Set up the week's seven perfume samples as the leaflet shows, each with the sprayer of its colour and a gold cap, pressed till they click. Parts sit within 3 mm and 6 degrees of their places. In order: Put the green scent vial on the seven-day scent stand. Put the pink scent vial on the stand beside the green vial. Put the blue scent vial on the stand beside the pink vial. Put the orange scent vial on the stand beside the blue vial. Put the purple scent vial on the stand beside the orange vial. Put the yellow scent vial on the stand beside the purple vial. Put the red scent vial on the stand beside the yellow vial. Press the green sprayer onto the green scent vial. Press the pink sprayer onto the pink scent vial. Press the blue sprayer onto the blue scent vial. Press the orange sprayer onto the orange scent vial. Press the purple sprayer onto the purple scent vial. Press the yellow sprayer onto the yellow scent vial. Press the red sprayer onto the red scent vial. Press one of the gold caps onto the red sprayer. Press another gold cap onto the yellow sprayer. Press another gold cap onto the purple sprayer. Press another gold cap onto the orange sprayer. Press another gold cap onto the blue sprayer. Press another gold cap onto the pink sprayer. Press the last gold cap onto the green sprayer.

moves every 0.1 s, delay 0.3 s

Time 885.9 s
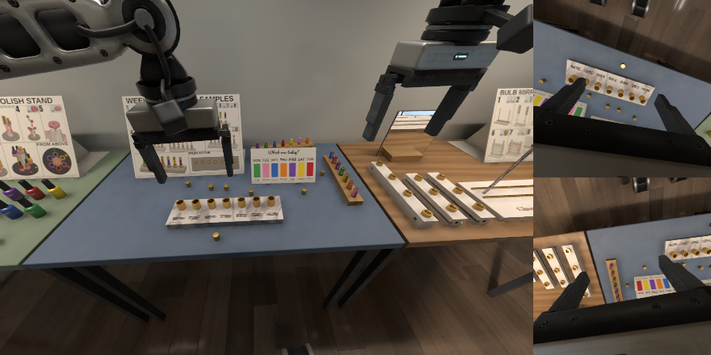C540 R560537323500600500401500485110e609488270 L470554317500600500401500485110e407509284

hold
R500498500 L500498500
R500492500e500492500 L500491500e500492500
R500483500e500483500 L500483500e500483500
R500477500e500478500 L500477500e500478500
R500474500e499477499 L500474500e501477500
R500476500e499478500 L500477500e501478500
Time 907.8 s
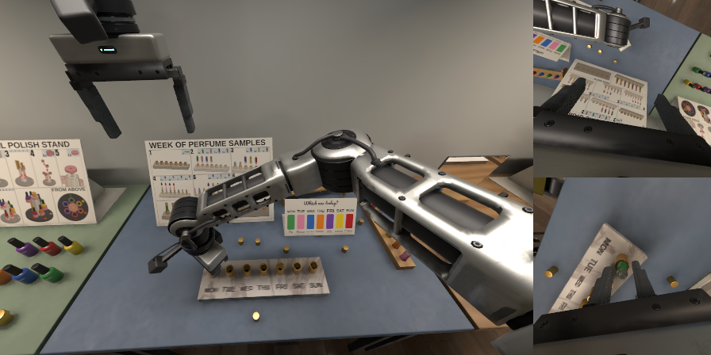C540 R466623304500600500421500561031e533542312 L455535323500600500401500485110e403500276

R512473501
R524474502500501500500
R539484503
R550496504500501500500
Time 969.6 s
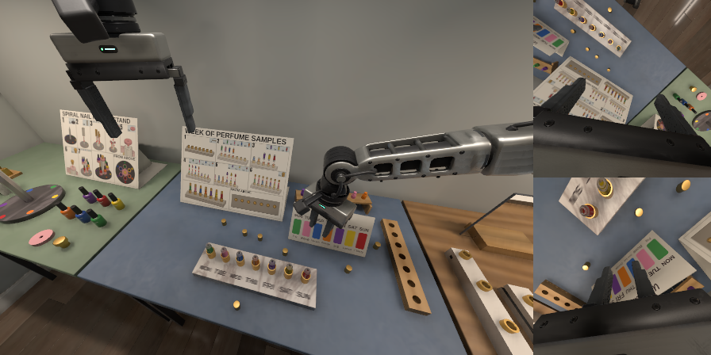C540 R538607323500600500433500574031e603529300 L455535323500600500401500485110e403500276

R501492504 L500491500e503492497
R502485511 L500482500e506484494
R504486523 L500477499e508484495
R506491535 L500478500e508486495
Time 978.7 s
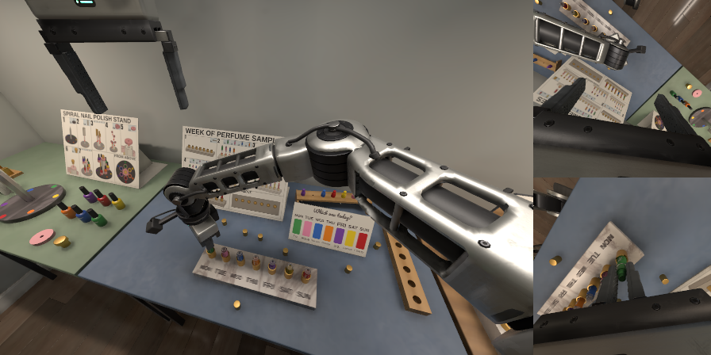C540 R461616318500600500434500575015e529538311 L455525323500600500401500485110e407492274

R500508500
R500506500
R500502500
hold
hold
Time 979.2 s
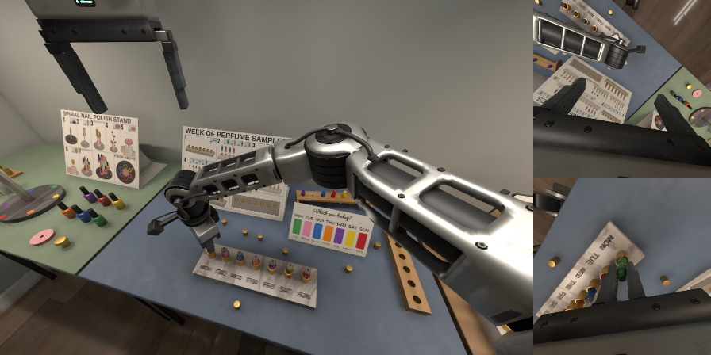C540 R461618318500600500434500575015e529539311 L455525323500600500401500485110e407492274

R500502500500500500517
hold
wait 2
R500494499e499492500
R500484500
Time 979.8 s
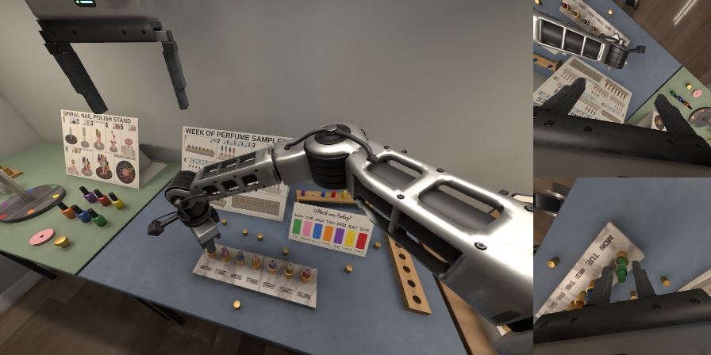C540 R461618318500600500434500575032e529539311 L455525323500600500401500485110e407492274

R505475502
R514470506
R527474512
R540485517
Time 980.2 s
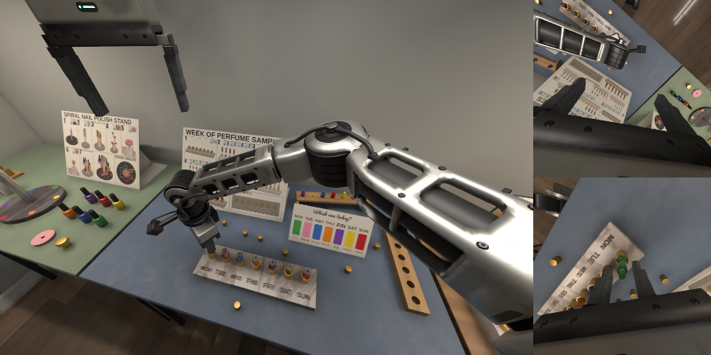C540 R462615318500600500434500575032e530536312 L455526323500600500401500485110e406493274

R547493520
R549495521
R549495521
R549494522
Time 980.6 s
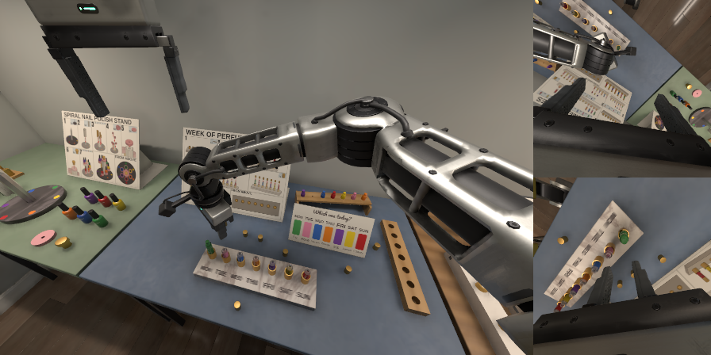C540 R475606323500600500434500575032e547529316 L455526323500600500401500485110e406493274

R549494522
R549496521
R549497521
R549497522
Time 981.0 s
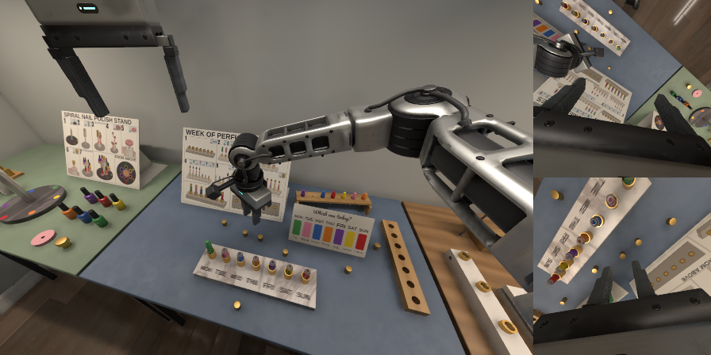C540 R497603333500600500434500575032e567527316 L455526323500600500401500485110e406493274

R549498522500499500500
R549500522e529497488
R549502522e526499488
R549503522500500499500
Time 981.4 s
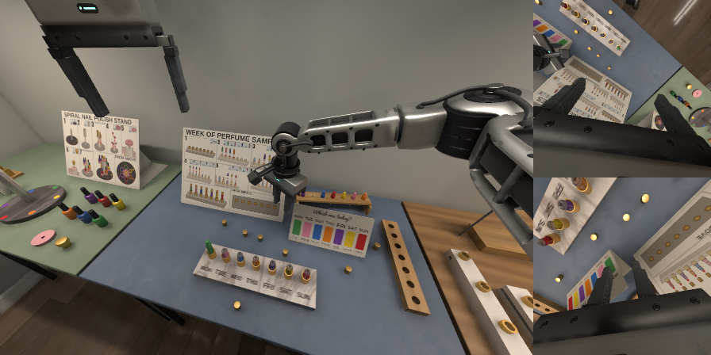C540 R519602342500600500434500575032e584527311 L455526323500600500401500485110e406493274

R549506520
R549509520
R548510520
R548512519
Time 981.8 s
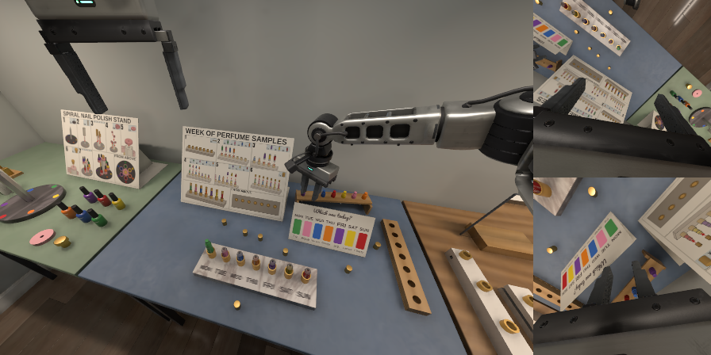C540 R541602352500600500433500574032e595527306 L455525323500600500401500485110e407492274

R548513519500501500500
R547513519
R543512517
R537510515
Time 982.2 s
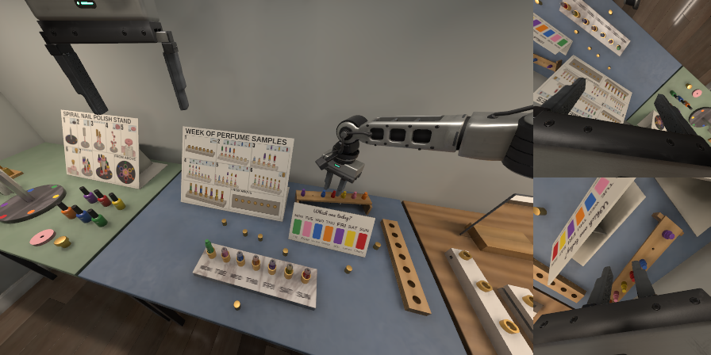C540 R563607360500600500433500575032e600531302 L455525323500600500401500485110e407492274

R529510511
R520510508
R512507505
R504503502
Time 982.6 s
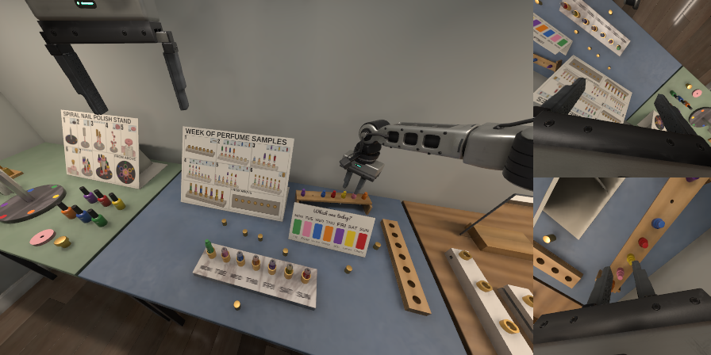C540 R581612367500600499434500575032e601535302 L455525323500600500401500485110e407492274

hold
hold
hold
R500510500
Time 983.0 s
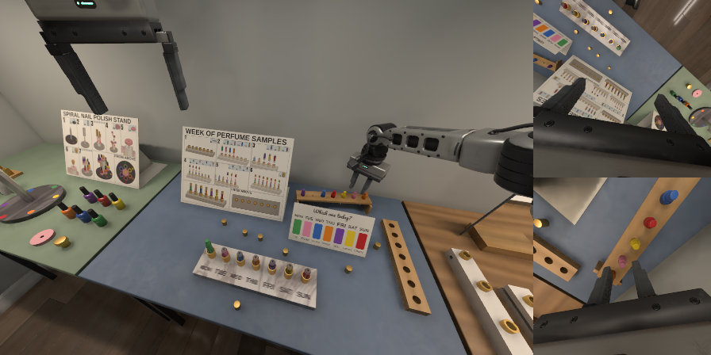C540 R585614369500600500434500575032e600537302 L455525323500600500401500485110e407492274

R500519500
R499520500
R500515500
R500510500
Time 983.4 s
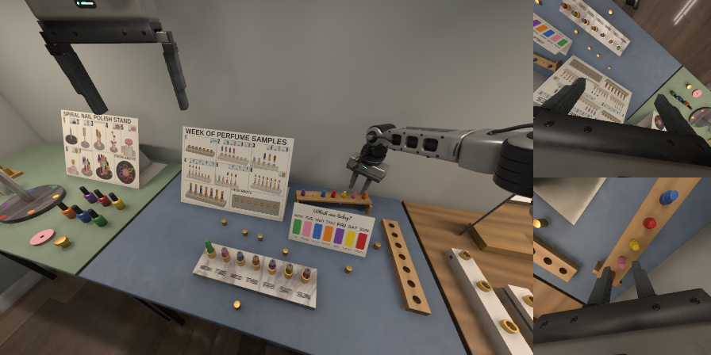C540 R585617369500600500434500575032e599539303 L455525323500600500401500485110e407492274

R500505500
R500502500
R500501500
hold
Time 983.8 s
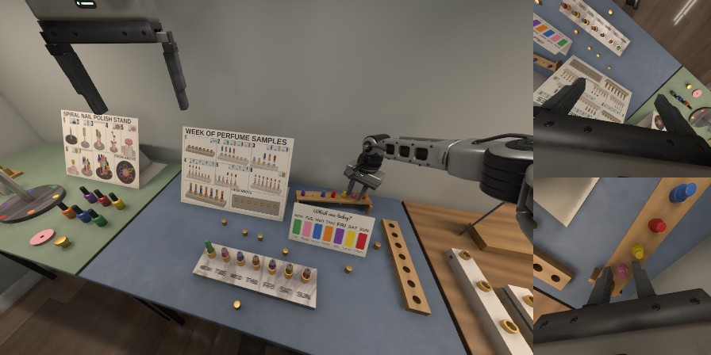C540 R585623369500600500434500575032e598541303 L455525323500600500401500485110e407492274

hold
R500500500500501500468
hold
hold
hold
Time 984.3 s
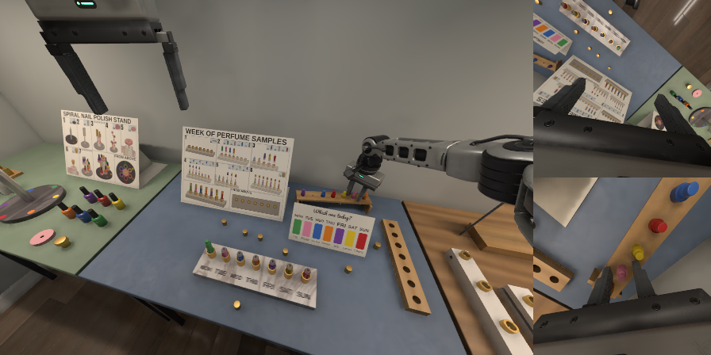C540 R585623369500600500434500575032e598541303 L455525323500600500401500485110e407492274

R500498500e500495500
R500490500
R500480500
R500472500
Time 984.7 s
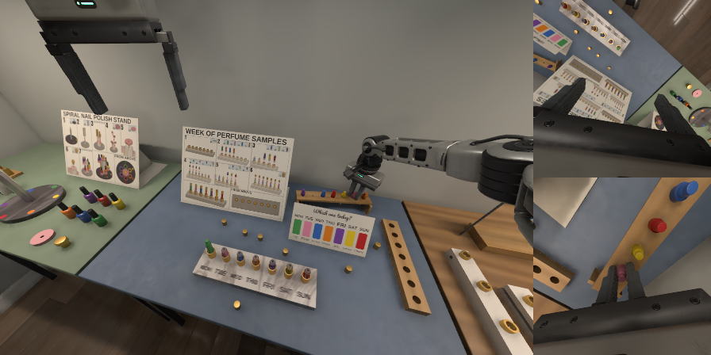C540 R585623369500600500435500576015e598541303 L455525323500600500401500485110e407492274

R500468500
R499466498
R495466496
R485466489
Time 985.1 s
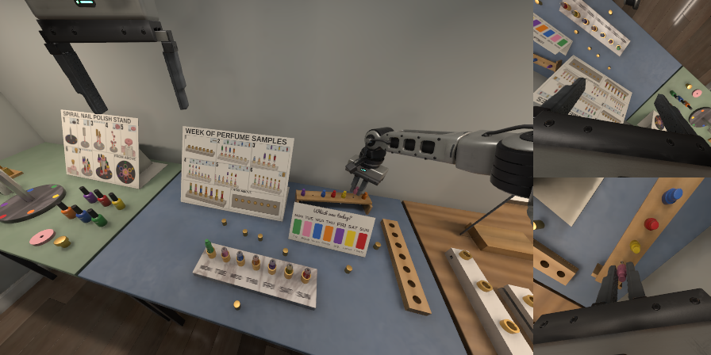C540 R585613369500600500434500575015e601535302 L455525323500600500401500485110e407492274

R474468481
R465476477
R458485477e501488497
R455491478e495490503
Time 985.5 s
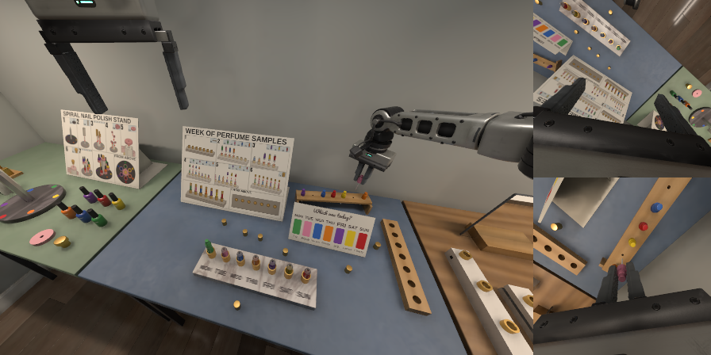C540 R580599365500600500434500576015e605528298 L455525323500600500401500485110e407492274

R454493479e491491506
R453494479e489495508
R453496479e486496510
R453498479e482494512
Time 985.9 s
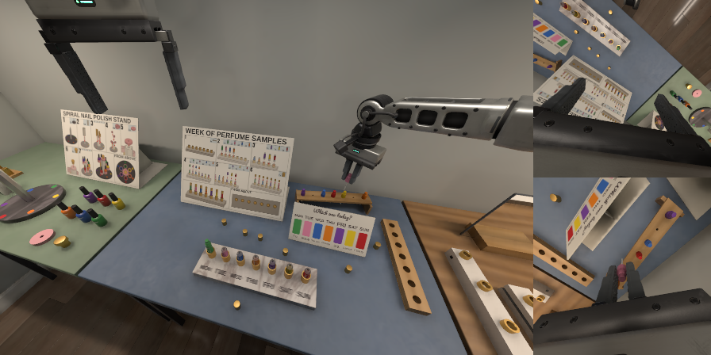C540 R562592355500600500435500576015e603523299 L455525323500600500401500485110e407492274

R453500479
R453501479
R454503478
R454504478
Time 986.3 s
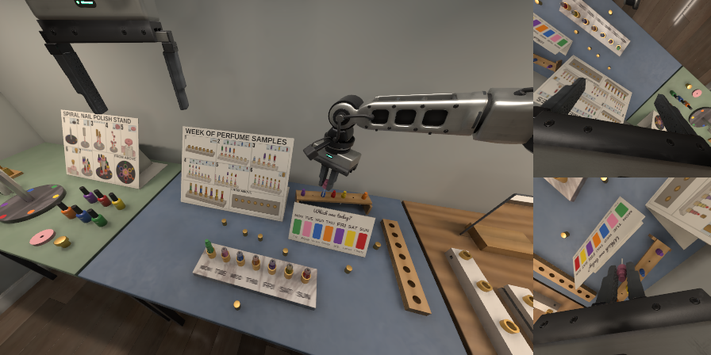C540 R541591346500600500435500576015e596521304 L455525323500600500401500485110e407492274

R454505478
R454506479e464499513
R454506479e463498511
R454507479
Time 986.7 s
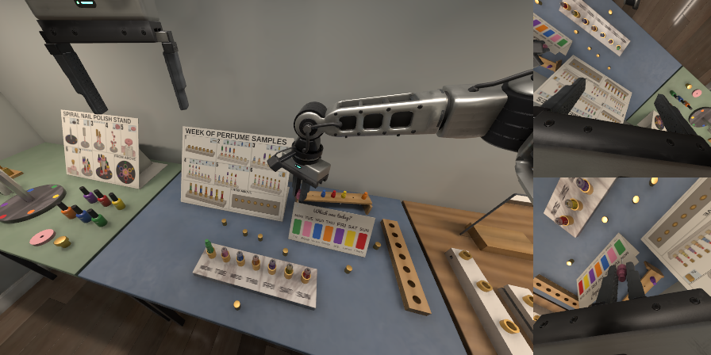C540 R520592337500600500435500576015e583521311 L455525323500600500401500485110e407492274

R454508479
R454508479
R455508479
R457507480
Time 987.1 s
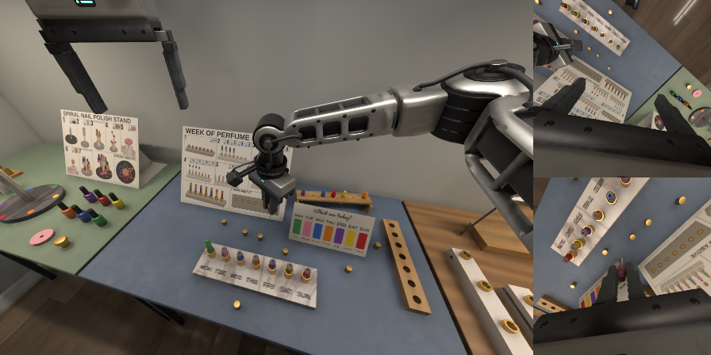C540 R500595327500600500435501576015e565521315 L455525323500600500401500485110e407492274

R460507482
R469508486
R480509490
R490508495
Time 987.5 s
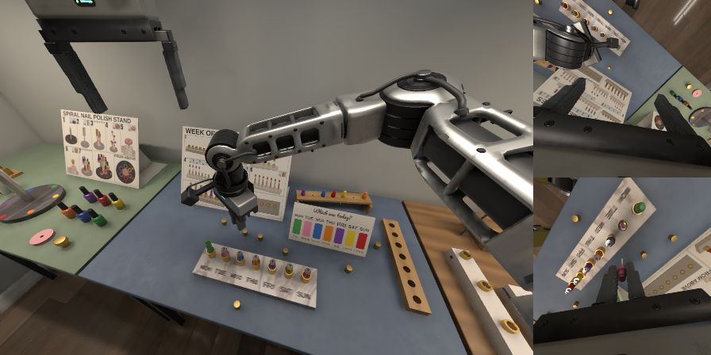C540 R480598318500600499435501576015e547524316 L455525323500600500401500485110e407492274

R497505499
R501503500
R501501500
hold
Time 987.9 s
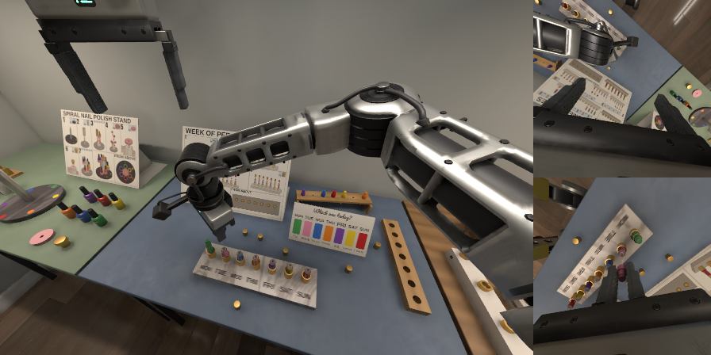C540 R472602315500600500434500576015e541527315 L455525323500600500401500485110e407492274

hold
R500504500
R501510500
R501516500
R500519500
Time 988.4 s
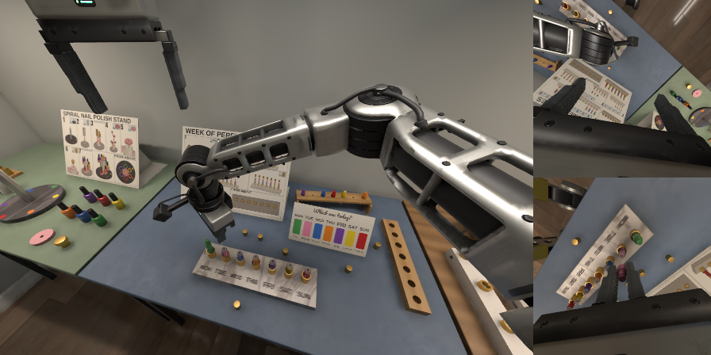C540 R472602315500600500434500576015e541527315 L455525323500600500401500485110e407492274

R500521500
R500521500501500500500e495507499
R500517499
R500512500
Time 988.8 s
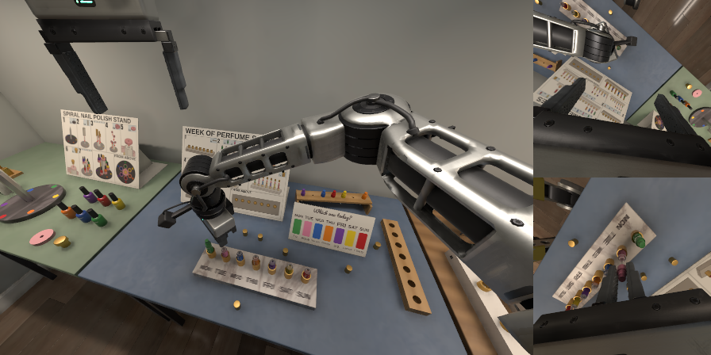C540 R473610315500600499434501576015e541532315 L455525323500600500401500485110e407492274

R500507500
hold
R500500500
hold
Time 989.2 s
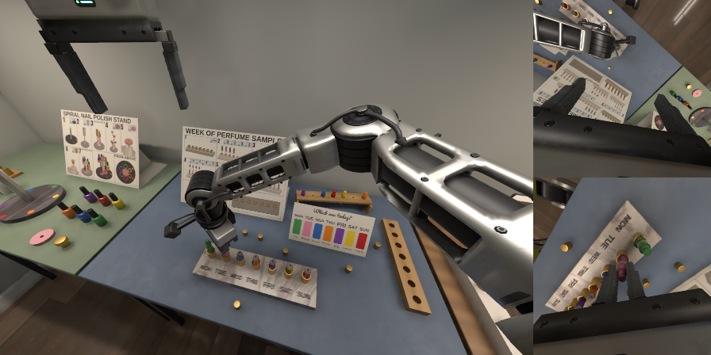C540 R473616315500600500434500576015e539534315 L455525323500600500401500485110e407492274

hold
R500503500
R500506500
R500508500
R500508500
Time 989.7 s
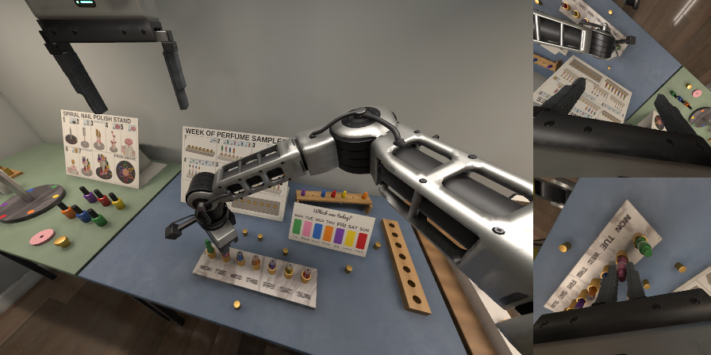C540 R472617315500600500434500576015e539534315 L455525323500600500401500485110e407492274

R501508500
R501506500
R501500500
R500494500 L500500501
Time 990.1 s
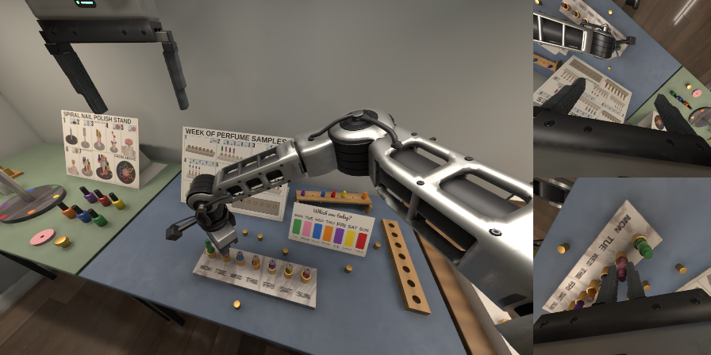C540 R472618315500600500434500576015e539535315 L455525323500600500401500485110e407492274

R500493500
hold
hold
hold
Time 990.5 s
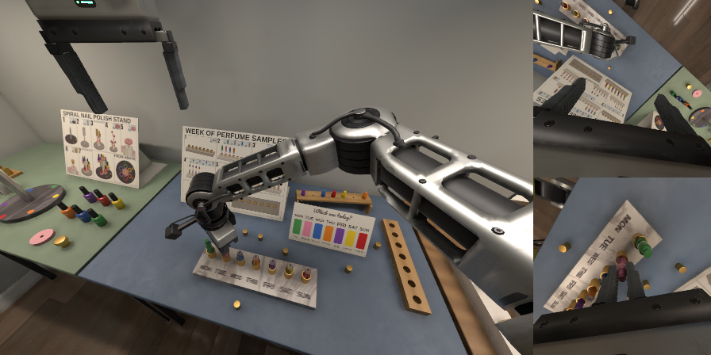C540 R472616315500600500434500576015e539534315 L455525323500600500401500485110e407492274

R500504500
R500508500
R500507500
hold
R500502500
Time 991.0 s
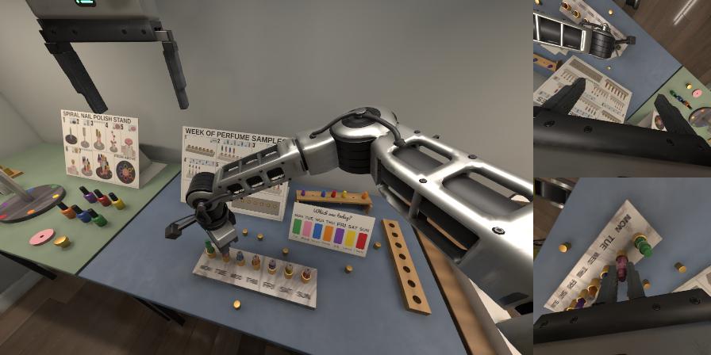C540 R472618315500600500434500576015e539535315 L455525323500600500401500485110e407492274

hold
R500502500500500500517
hold
hold
hold
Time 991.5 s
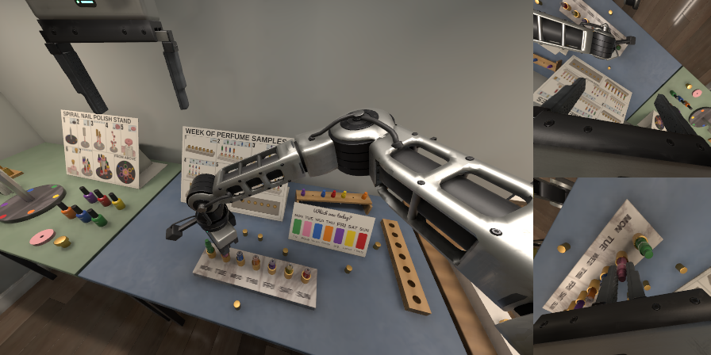C540 R473618315500600500435500576032e539535315 L455525323500600500401500485110e407492274

R500498500
R500490500
R501480501
R506472504
R514471510
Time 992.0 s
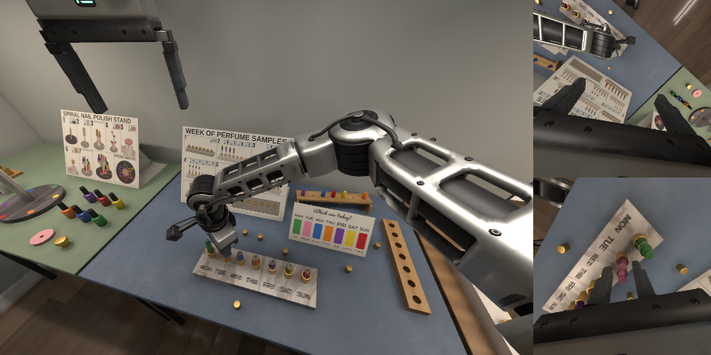C540 R473618315500600500434500576032e539534315 L455525323500600500401500485110e407492274

R526479518
R537489525
R541494528
R542495529
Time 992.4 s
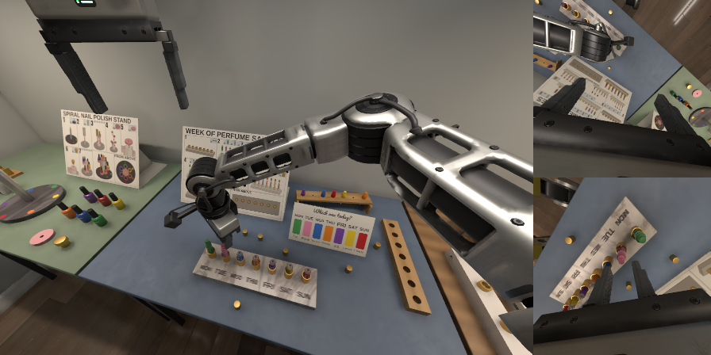C540 R477606318500600501434500575032e547527316 L455525323500600500401500485110e407492274

R541495529500499499500
R541494529
R542495530500499500500
R542496530
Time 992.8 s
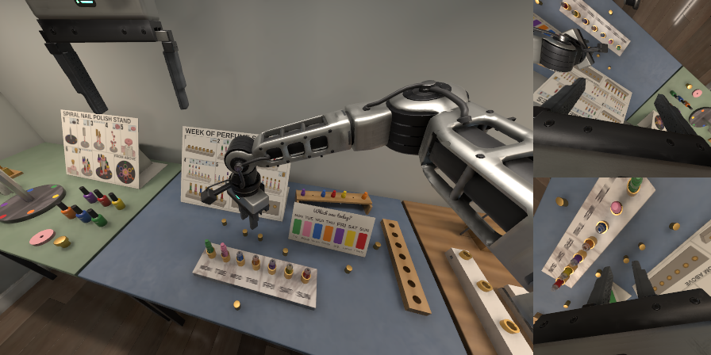C540 R495603330500600500434500575032e564526316 L455525323500600500401500485110e407492274

R541497529500499500500e524498494
R541498530
R541501529
R541505528
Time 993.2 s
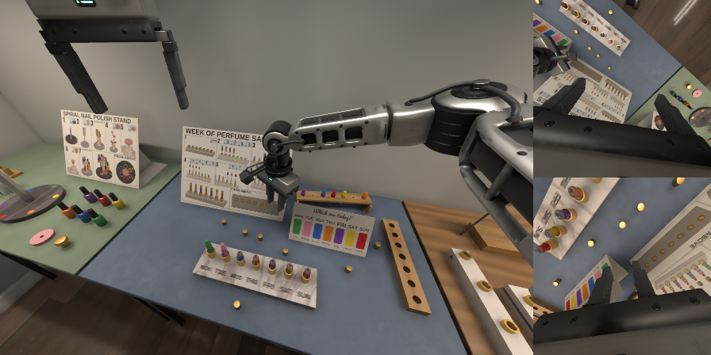C540 R513601343500600500433500574032e578525313 L455525323500600500401500485110e407492274

R541510528
R541513527
R540515525
R537516524500501499500
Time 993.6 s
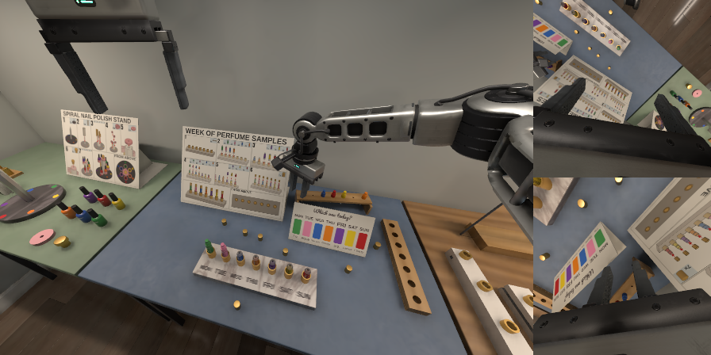C540 R532602356500600500433500574032e586528310 L455525323500600500401500485110e407492274

R532515521
R526513517500501500500
R519512512
R512511507501501500500
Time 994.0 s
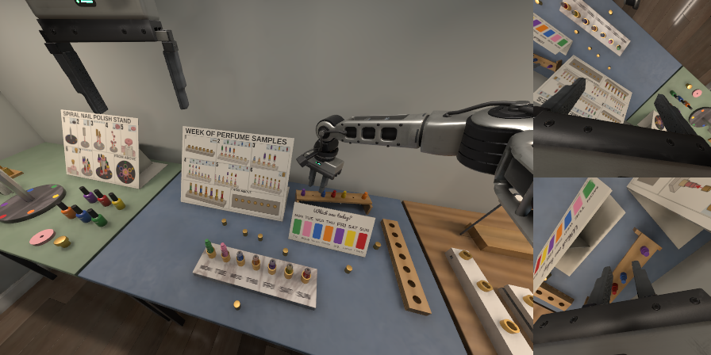C540 R549609367500600500433501575032e588533310 L455525323500600500401500485110e407492274

R505507503
hold
hold
hold
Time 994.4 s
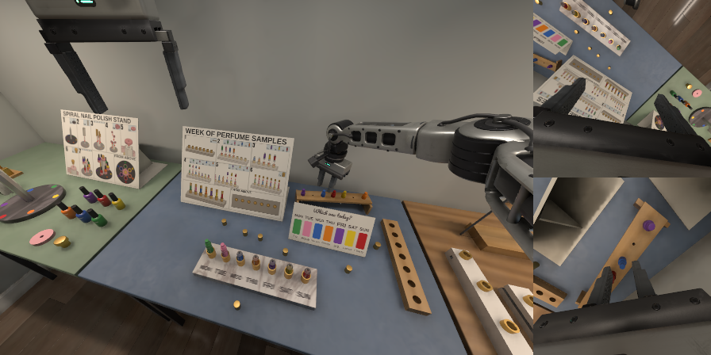C540 R556614371500600500434500575032e587536310 L455525323500600500401500485110e407492274

hold
R500509501
R500519501
R500520500
R500515500
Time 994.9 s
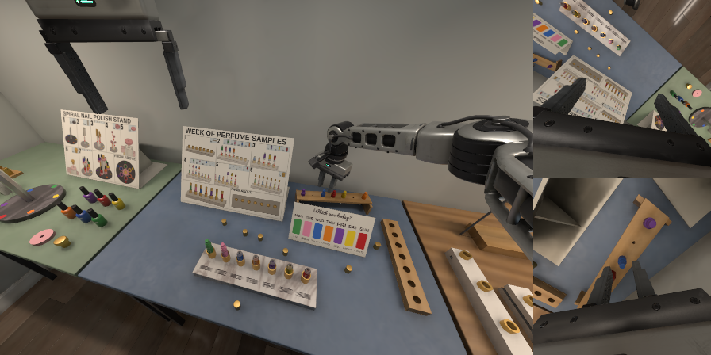C540 R557615371500600500434500575032e587537310 L455525323500600500401500485110e407492274

R499510500
R500506500
hold
R500500500
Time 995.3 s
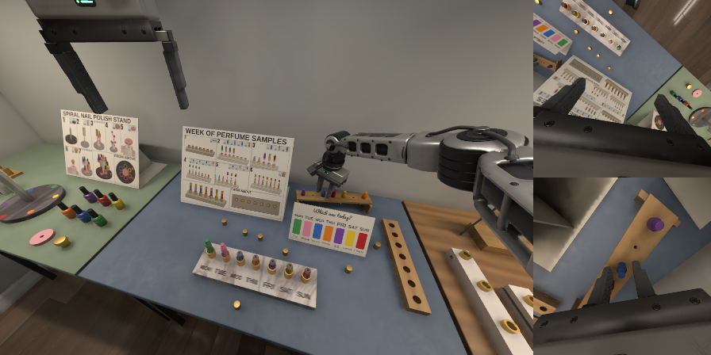C540 R556623371500600500434500575032e585541310 L455525323500600500401500485110e407492274

hold
hold
R500500500500500500468
hold
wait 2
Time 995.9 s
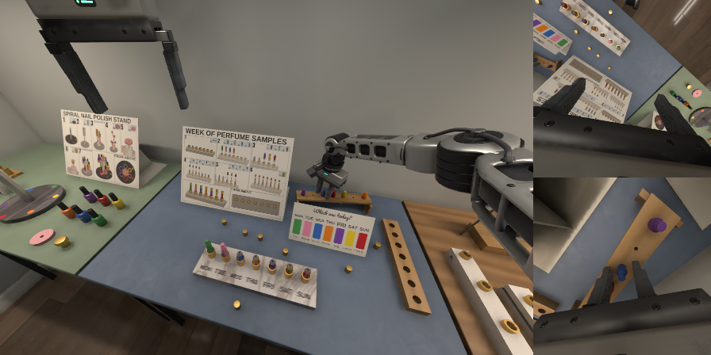C540 R557623371500600500434500575032e585541310 L455525323500600500401500485110e407492274

R500498500
R500490500
R500480500e504486500
R500473500
